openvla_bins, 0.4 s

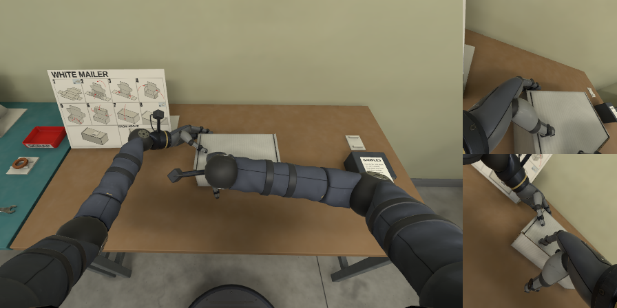R -50 76 657, -1 62 79, -12 -78 61, 95, tips 15 -9 124, 23 98 127, 6 103 125, -10 41 66, -21 39 60. L -90 -45 772, 91 37 20, -7 61 -79, 88, tips 15 5 124, 24 -98 125, 7 -98 125, -13 -111 120, -38 -123 85. Base. Head 0 52. Camera 1483, 0 -62 -79

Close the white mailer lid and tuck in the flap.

133 110 106 131 128 128 207 128 139 129 128 119 129 128 118 129 128 128 128 128 128 128 119 113 116 131 129 132 233 128 128 128 128 128 128 128 128 128 128 128 128 128 128 128 128 128 128 128 128
